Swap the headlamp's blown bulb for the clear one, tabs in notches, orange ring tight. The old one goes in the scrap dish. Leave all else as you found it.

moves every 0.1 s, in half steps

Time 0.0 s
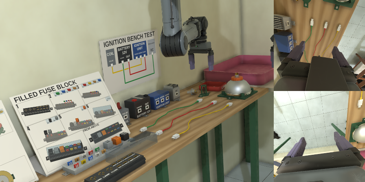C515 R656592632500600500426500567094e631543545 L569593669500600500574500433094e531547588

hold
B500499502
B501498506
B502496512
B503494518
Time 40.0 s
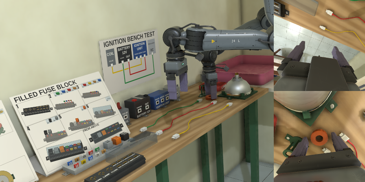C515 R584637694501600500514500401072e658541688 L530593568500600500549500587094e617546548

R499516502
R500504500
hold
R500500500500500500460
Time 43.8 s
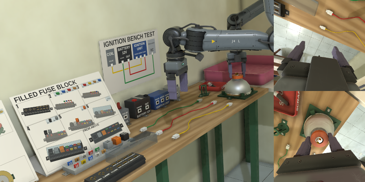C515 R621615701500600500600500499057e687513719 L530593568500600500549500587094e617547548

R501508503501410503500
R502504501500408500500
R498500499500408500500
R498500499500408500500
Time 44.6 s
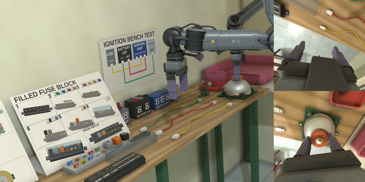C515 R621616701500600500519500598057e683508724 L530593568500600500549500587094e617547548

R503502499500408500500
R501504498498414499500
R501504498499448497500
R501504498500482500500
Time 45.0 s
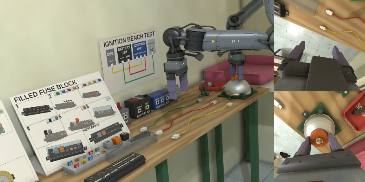C515 R621616701500600500471500596057e681507725 L530593568500600500549500587094e617547548

hold
R499504497500498500500
hold
hold
R499504497500546500500
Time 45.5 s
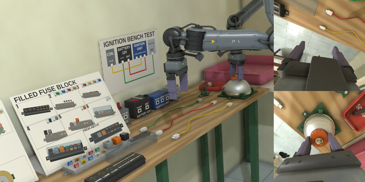C515 R621616701500600500474500597056e681507725 L530593568500600500549500587094e617547548

R499504497500596500500
R499504497500616500500
R499504497500618500500
R501504498500618500500
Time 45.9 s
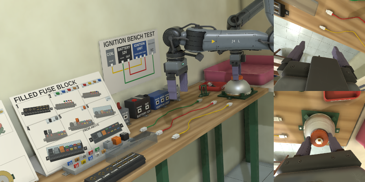C515 R621616701500600500555500583056e683509723 L530593568500600500549500587094e617547548

R500504500500618500500
R500504500500618500500
R500504500500618500500
R500504500500620500500
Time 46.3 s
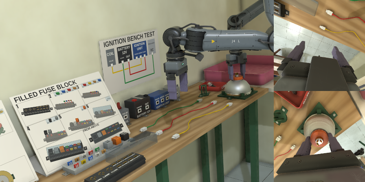C515 R621616701500600500599500511056e686513720 L530593568500600500549500587094e617547548

R500504500500620500500
R500504500500618500500
R500504500500618500500
R501504498499618502500
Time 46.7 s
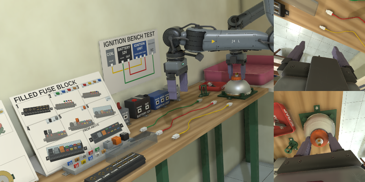C515 R621617701500600500572500431056e688517715 L530593568500600500549500587094e617547548

R501504498499618502500
R501504498500620500500
R501504498500620500500
R501504498499620502500
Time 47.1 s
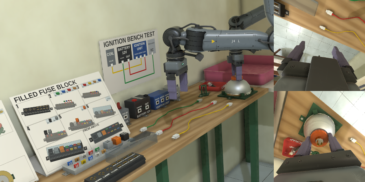C515 R621617701500600500492500400056e691521710 L530593568500600500549500587094e617547548

R501504498500618500500e515532455
R501504498500618500500
R501504498499618502500
R501504498499618502500
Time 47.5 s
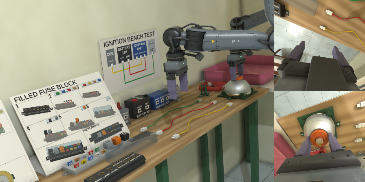C515 R621617701500600500419500442056e694528700 L530592568500600500549500587094e617547548

R501504498499620502500
R501504498499620502500
R501504498499616502500
R501504498499602502500
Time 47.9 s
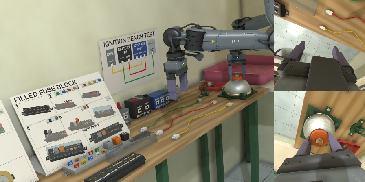C515 R621617701500600500403500524056e694535687 L530593568500600500549500587094e617547548

R501504498499588502500
R498504499499582502500e485530419
R497504501501584503500e467540376
R498504499502588501500
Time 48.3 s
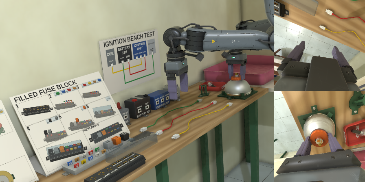C515 R621617701500600500435500576056e689543668 L530593568500600500549500587094e617546548

R500504500500594500500
R500504500499604502500
R501504498499596502500
R501504498499556502500
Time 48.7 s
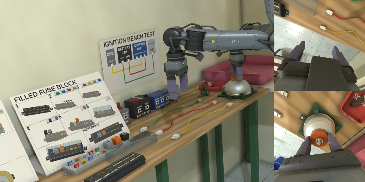C515 R621617701500600500496500600056e682545645 L530593568500600500549500587094e617547548

hold
hold
R501504498500502500500
hold
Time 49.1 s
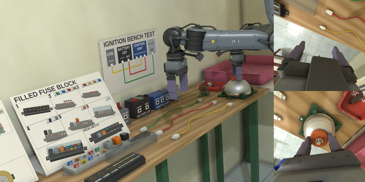C515 R621617701500600500499500600056e682545644 L530593568500600500549500587094e617547548

hold
R501504498500500500511
hold
hold
R501504498500502500500
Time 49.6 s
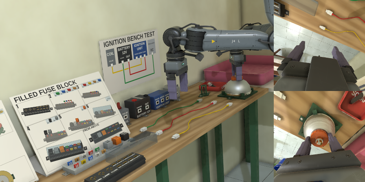C515 R621617701500600500498500600065e682545644 L530593568500600500549500587094e617547548

hold
hold
R502500501500482500500
R502500501500438500500e500498496
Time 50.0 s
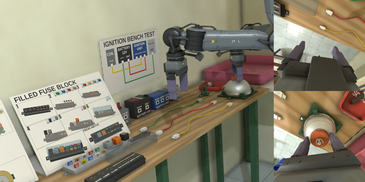C515 R621617701500600500493500600067e683545644 L530592568500600500549500587094e617547548

R501500503500402500500
R498500499500388500500
R499498502500384500500
R499500502500386500500
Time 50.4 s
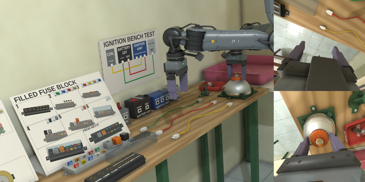C515 R621617701500600500423500564067e684545649 L530593568500600500549500587094e617547548

R500502500500386500500
R500500500500386500500
R500500500498388499500e525488580
R500500500498394499500
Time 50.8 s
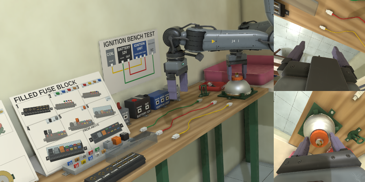C515 R621617701500600501401500483067e689543664 L530592568500600500549500587094e617546548

R500500500499398502500e527474591
R500500500499394502500
R502500501500390500500
R498500499500388500500
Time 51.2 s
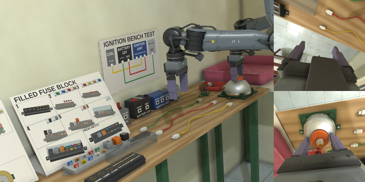C515 R621617701499600500445500417067e694537683 L530593568500600500549500587094e617547548

R498500499498386499500
R499500502500386500500
R499500502500386500500
R501500498500386500500
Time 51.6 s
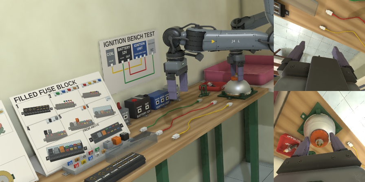C515 R621617701500600500528500404067e694530697 L530593568500600500549500587094e617547548

R500500500500386500500
R500500500500386500500
R500498500500386500500e490474536
R500498500500384500500
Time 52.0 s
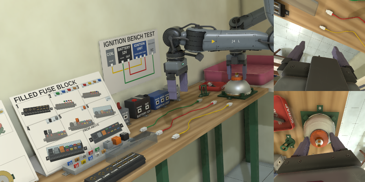C515 R621617701500600500591500460067e692523707 L530592568500600500549500587094e617547548

R498500499498384499500
R498500499498386499500
R500500500500386500500
R502500501499384502500
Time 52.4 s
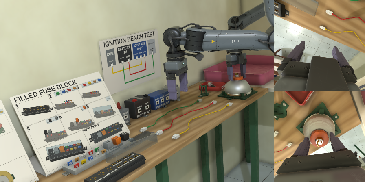C515 R621617701501600500590499544067e689518714 L530593568500600500549500587094e617547548

R500500500499384502500
R500498500500386500500
R498500499500386500500
R500500500500386500500e490486513
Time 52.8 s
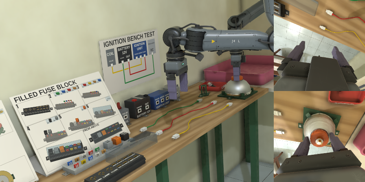C515 R621617701500600500524500597067e686513719 L530593568500600500549500587094e617547548

R502500501500392500460
R500500500500434500460
R500500500500478500460
R501500498500496500460
